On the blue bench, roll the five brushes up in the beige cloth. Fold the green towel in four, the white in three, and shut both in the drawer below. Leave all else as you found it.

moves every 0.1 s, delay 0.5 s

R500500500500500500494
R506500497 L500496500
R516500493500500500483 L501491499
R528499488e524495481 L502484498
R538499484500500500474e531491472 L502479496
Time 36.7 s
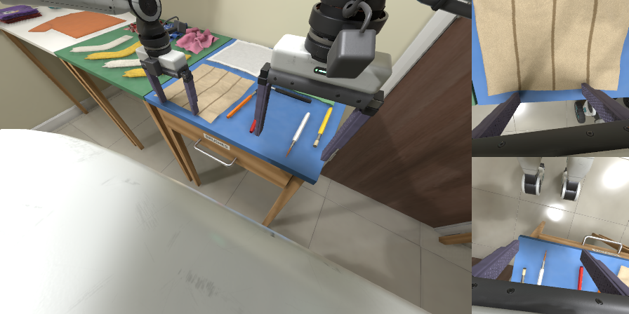C556 R532564304500600500411500546128e595511266 L455590365500600500589500454128e404503314 E527556

R542498481e533496469 L503476494
R543499480499500500489e533503468 L504476493
R543499480 L504478491
R543499481499500500490 L504480488
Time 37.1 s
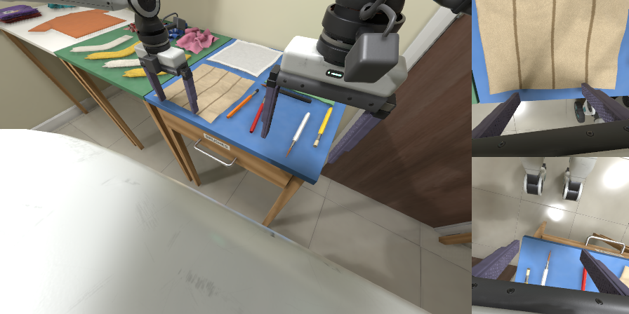C556 R539564301500600500411500546111e601511261 L456586365500600500589500454128e404501313 E527556

R543499481 L505481485
R543499481500500499489 L506483483
R543499481 L505485481
R543499481499500499489 L505486479
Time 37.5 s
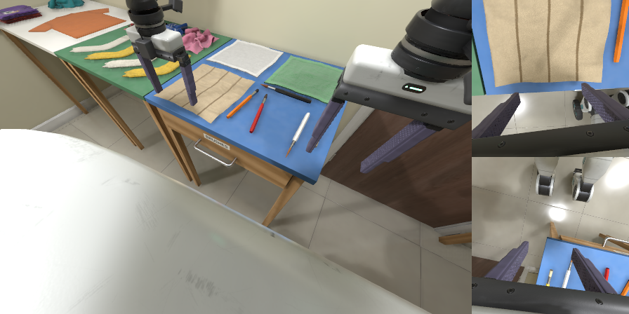C556 R558563293499600500411499546090e616511247 L457576362500600500589500454128e403498311 E527556

R543499481e513498460 L506488479
R543499481500500500492e511497457 L506490478
R541498482e508502463 L505492478
R538499483500501499495 L505493480
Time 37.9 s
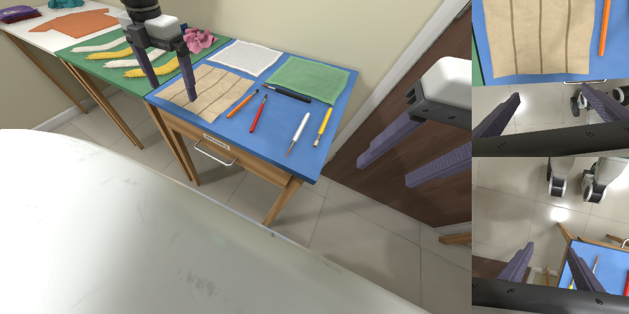C556 R576563285500600501411499545069e626515231 L459568355500600500589500454128e401496307 E527556

R530499487 L504496484
R522500490499500499500 L503497488
R514500494 L501498493
L500500497
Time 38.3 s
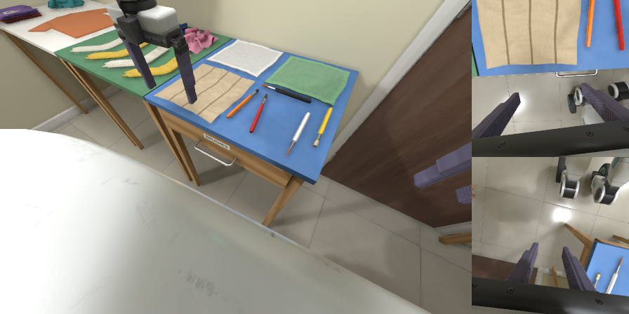C556 R595562277499600501411499545050e631516214 L462564345500600501589500454128e399495304 E527556

hold
hold
R500500500
B500500502
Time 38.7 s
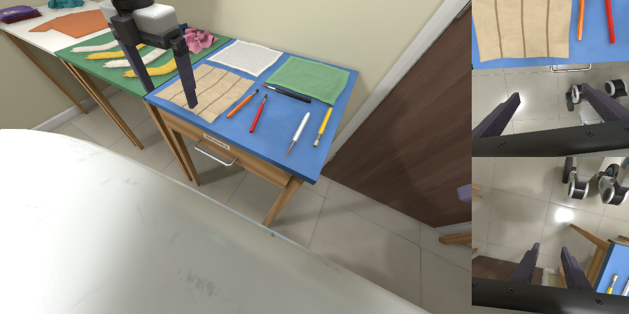C556 R605562272500600500411500546045e632518206 L463562340500600500589500454128e398494303 E527556

B500500509
B500500518
B500500527
B500500535
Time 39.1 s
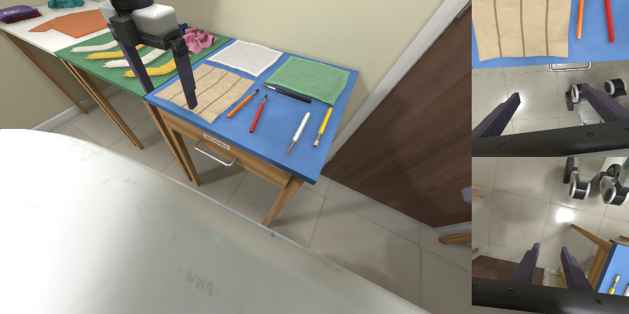C556 R606562272500600500411500546045e632518206 L463562339500600500589500454128e398494303 E527556

R500500501 B500500543
L499500500 B500500551
R499500501 B500500558
B500500564
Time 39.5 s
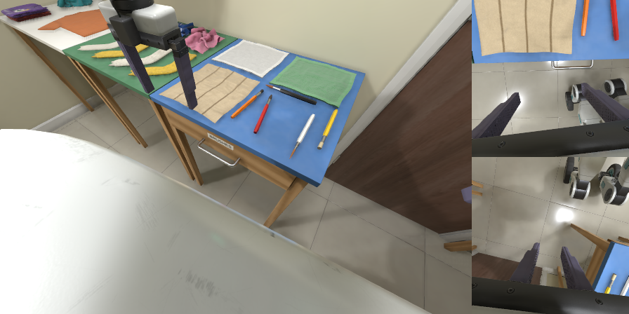C556 R606562272500600500411500546045e632518206 L463562339500600500589500454128e398494303 E527556

B500500569
B500500573
B500500576
B500500579
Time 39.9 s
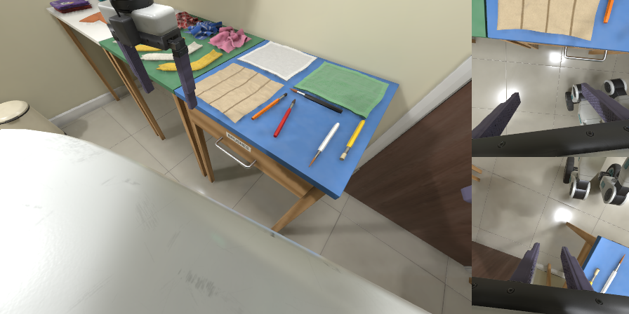C556 R605562272500600500411500546045e632518206 L463562339500600500589500454128e397495303 E527556

L499500499 B500500581
B500500582
B500500581
B500500580
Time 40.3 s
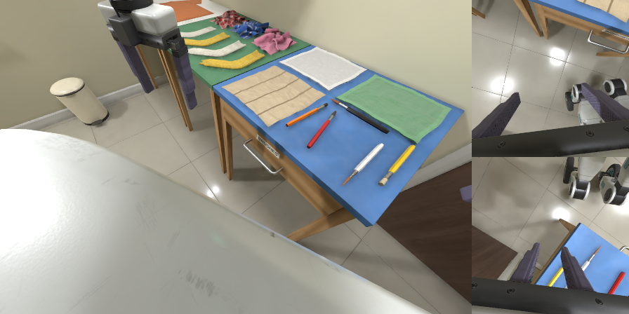C556 R605562272500600500411500546045e632518206 L463562339500600500589500454128e397495302 E527556

B500500577
B500500574
B500500570
B500500564
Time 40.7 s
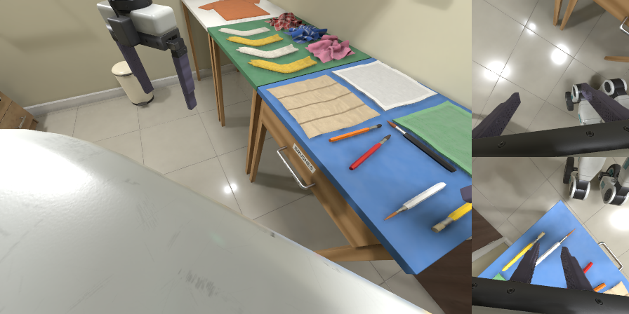C556 R605562272500600500411500546045e632518206 L463562339500600500589500454128e397495302 E527556

B500500558
L501500500 B500500552
B500500545
B500500537
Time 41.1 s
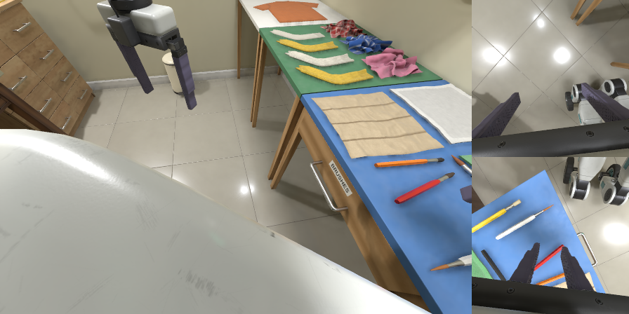C556 R605562272500600500411500546045e632518206 L463562339500600500589500454128e397495302 E527556

B500500528
R501500499 L501500501 B500500519
B500500511
L501499500 B502500504
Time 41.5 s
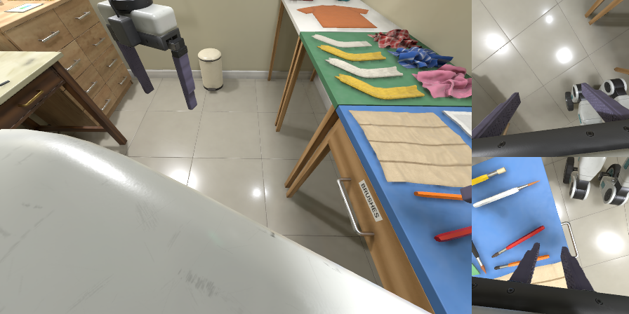C556 R605562272500600500411500546045e632518206 L463562339500600500589500454128e397495302 E527556

B509500500
R500500500 B520500499
B532500500
B543500500
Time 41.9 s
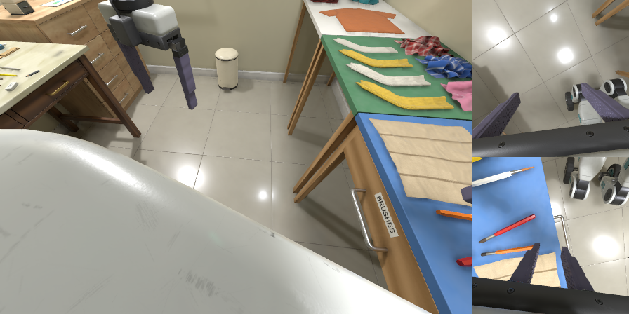C556 R606562272500600500411500546045e632518206 L463562340500600500589500454128e398494303 E527556

B551500500
B557500501
B562500501
B565500500
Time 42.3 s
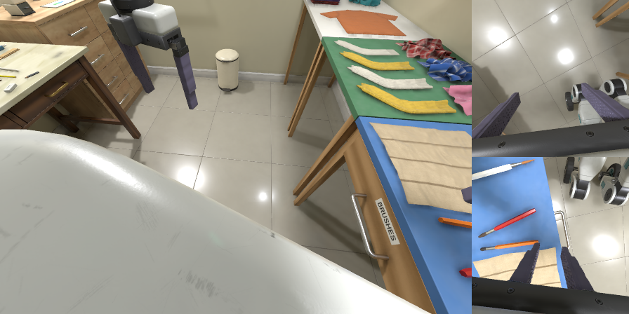C556 R606562272500600500411500546045e632518206 L463562340500600500589500454128e398494303 E527556

B566500500
B564500500
B561500501
B556500501
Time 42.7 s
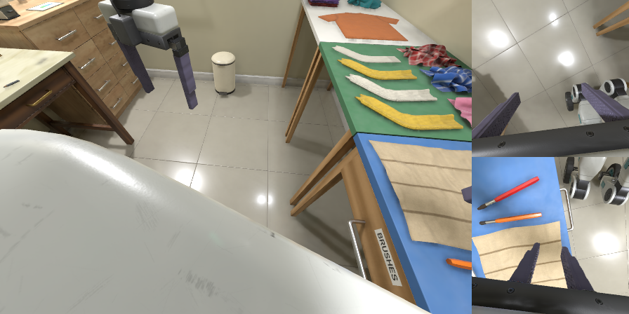C556 R606562272500600500411500546045e632518206 L463562340500600500589500454128e398494303 E527556

B549500500
B540500500
B530500500
B519500500
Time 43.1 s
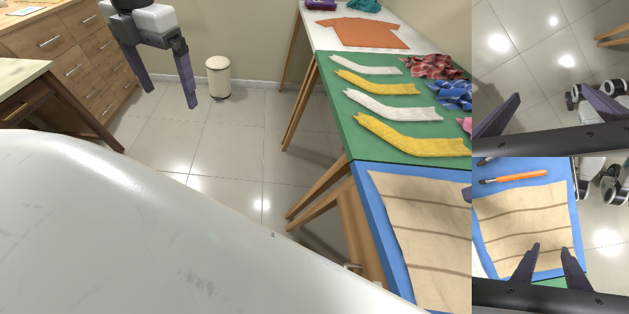C556 R605562272500600500411500546045e632518206 L463562339500600500589500454128e398494303 E527556

B508500500
B501500496
B499500489
B500500480
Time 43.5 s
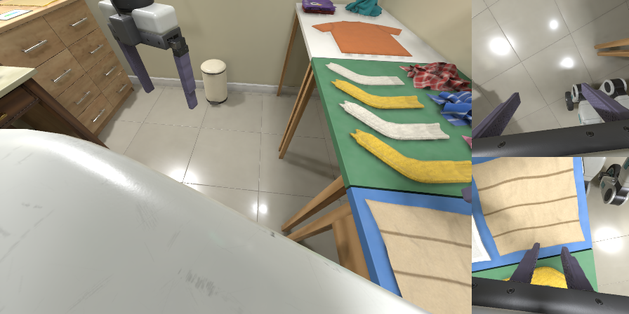C557 R605562272500600500411500546045e632518206 L463562339500600500589500454128e398494302 E527556

R501501500 B501500472
L501500500 B501500463
R500500499 L501500500 B500500455
B500500448
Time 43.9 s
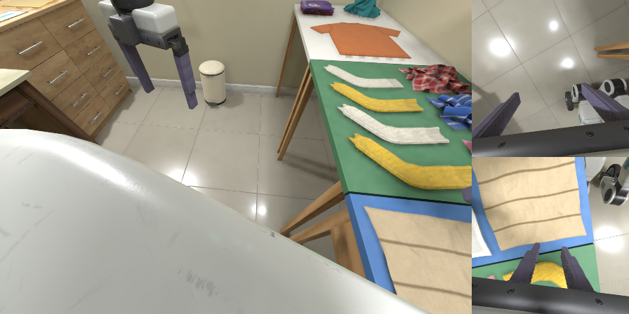C556 R606562272500600500411500546045e632518206 L463562340500600500589500454128e398494303 E527556

B500500442
R501500500 B500500437
L501500500 B500500432
R500500499 L501500500 B500500427
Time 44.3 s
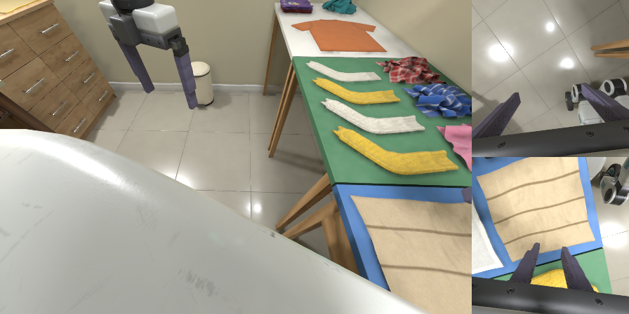C556 R606562272500600500411500546045e632519206 L463562339500600500589500454128e398494303 E527556

B500500423
B500500420
B500500419
B500500418
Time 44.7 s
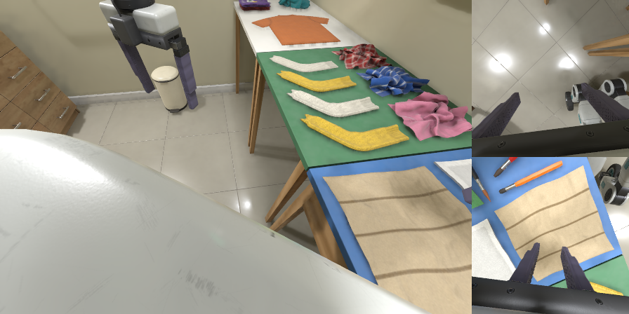C556 R606562272500600500411500546045e632519206 L464562340500600500589500454128e398494303 E527556

B500500419
B500500420
B500500422
B500500424
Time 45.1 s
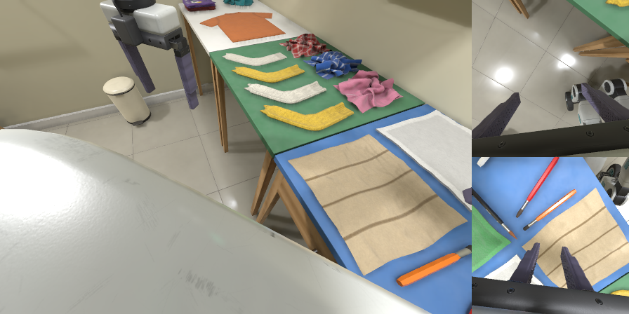C556 R606562271500600500411500546045e632519205 L464562340500600500589500454128e398494303 E527556

B500500428
B500500433
B500500439
B500500445
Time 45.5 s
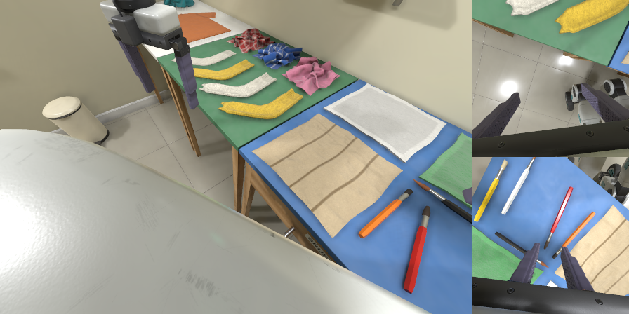C556 R606562271500600500411500546045e632519205 L464562340500600500589500454128e398494303 E527556

B500500452
L499500500 B500500459
R500500501 B500500467
B500500475
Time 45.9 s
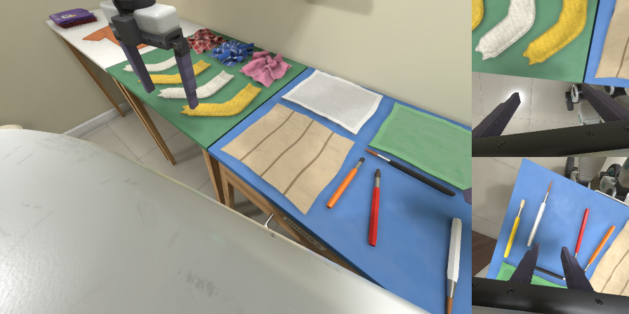C556 R606562271500600500411500546045e632519205 L464562340500600500589500454128e398494303 E527556

B500500483
R499500501 L499500500 B500500492
hold
hold
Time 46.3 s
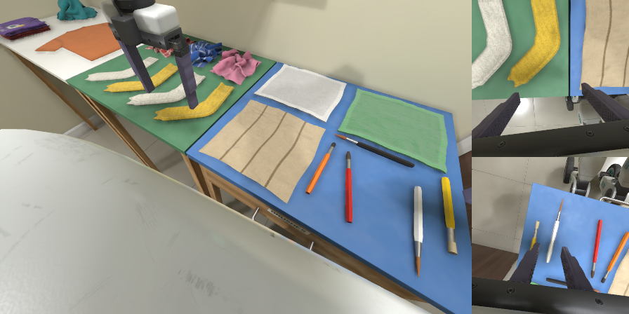C556 R606562272500600500411500546045e632519206 L463562340500600500589500454128e398494303 E527556

hold
hold
E496499
E476496
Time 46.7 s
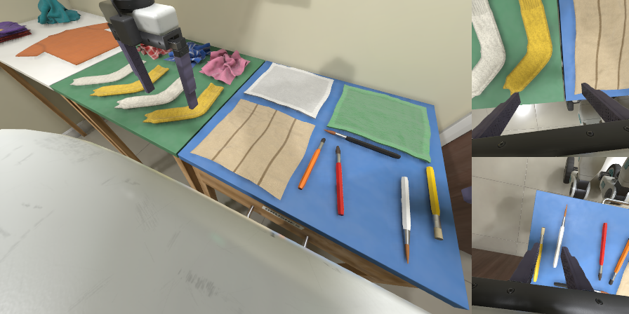C556 R605562272500600500411500546045e632518206 L463562340500600500589500454128e398494303 E527556

E446491
E419487
E407485
E417486
E446491
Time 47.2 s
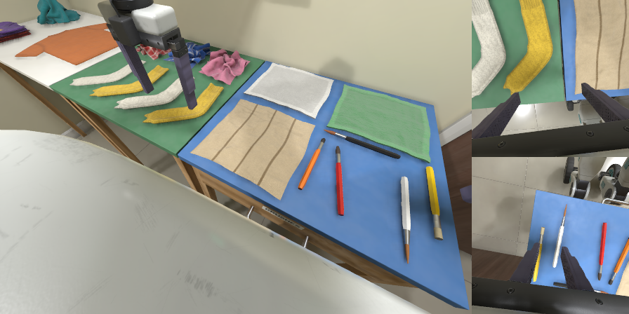C556 R604562274500600500410500543045e633519209 L460562338500600500590500457128e396494300 E526556

hold
hold
hold
hold
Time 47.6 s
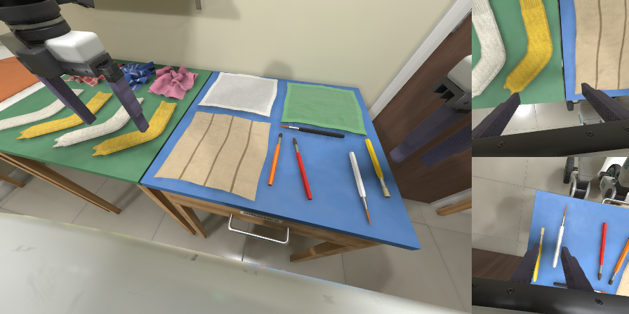C553 R584563306500600500400500509045e633520255 L427563316500600500600500491128e380495257 E505553

hold
hold
R503502507
R506505514500501500497
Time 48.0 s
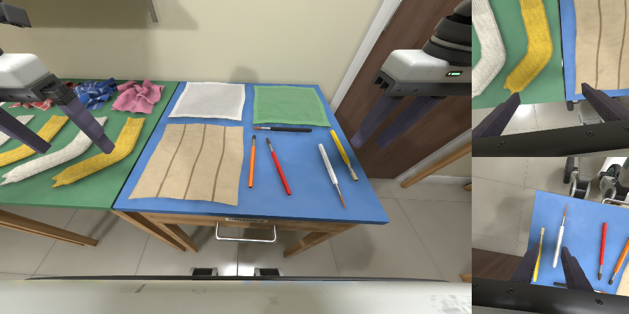C552 R577563313500600500400500500045e631520266 L419563308500600500600500500128e378496245 E500552

R508509520
R509512525500501500500
R510516526
R510519524501502500495
R508522521
R506525518501502500500
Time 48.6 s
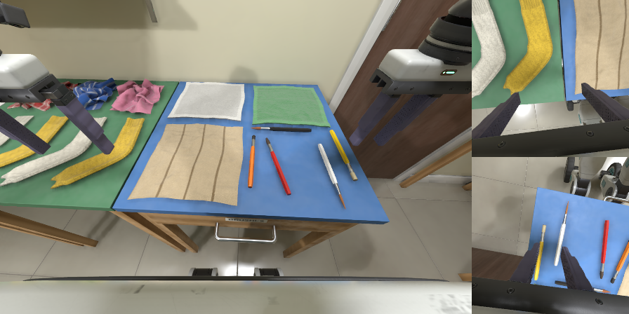C552 R579565317500600500400500501045e630521268 L419563308500600500600500500128e378496245 E500552

R505528514
R504529509
R502528505
R501526502
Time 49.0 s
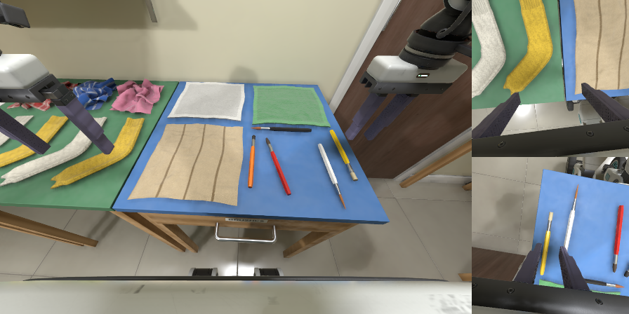C552 R583572327500600499400500503037e628524271 L419563308500600500600500500128e378496245 E500552

R500520500
R500514500e502501497
R500507500
hold
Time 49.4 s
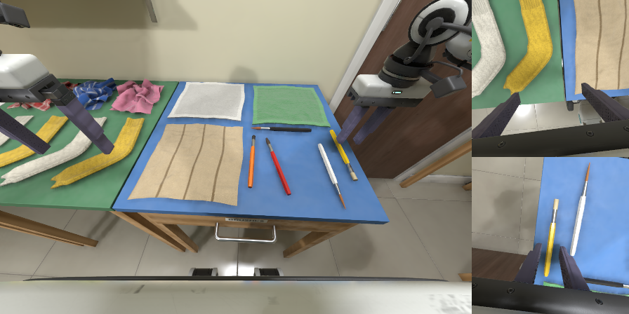C552 R585584333500600500400500504037e628528272 L419563308500600500600500500128e378496245 E500552

hold
R500501500500500500497
hold
hold
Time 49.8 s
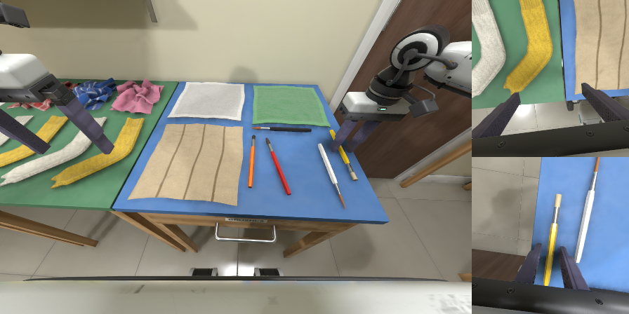C552 R585592333500600500400500504037e628529272 L419563308500600500600500500128e378496245 E500552

hold
R500501500500500500497
hold
R500501500500500500497
hold
